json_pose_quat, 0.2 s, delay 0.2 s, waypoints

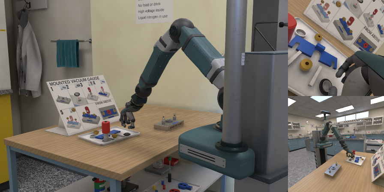R 674 16 37, 0 0 -100, 100 0 0, 13, tips 17 27 106, 17 67 107, 6 43 74. Base. Camera -584 890 455, 78 -61 -16, -62 -79 -1
{"arm": {"position": [0.674, 0.016, 0.037], "rotation": [0.000, -0.707, -0.707, -0.001], "gripper": 0.013, "thumb": [0.017, 0.027, 0.106], "index": [0.017, 0.067, 0.107], "middle": [0.006, 0.043, 0.074]}, "base": [0.000, 0.000, 0.000]}

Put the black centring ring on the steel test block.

{"arm": {"position": [0.674, 0.016, 0.021], "gripper": 0.014, "middle": [0.007, 0.043, 0.075]}}
